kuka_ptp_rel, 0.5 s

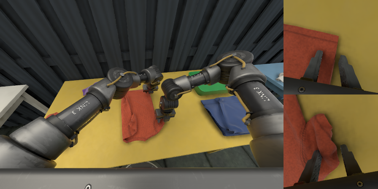R joints 91 17 -117 118 -66 -11 1, 406 -138 822, 0 0 -100, 13 -99 0, 38. L joints 83 -22 -119 36 -60 -7 -19, 667 -61 821, 42 5 -91, 13 -99 0, 32. Torso joints 727. Base. Camera 127 0 1419, 65 0 -76, 0 -100 0

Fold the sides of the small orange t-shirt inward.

R: PTP_REL {A1 -0.48, A2 -0.05, A3 -0.05, A4 -0.46, A5 0.06, A6 -0.27, A7 -0.37}
L: PTP_REL {A1 -0.60, A2 -0.44, A3 -0.34, A4 -1.32, A5 0.34, A6 0.32, A7 -0.61}
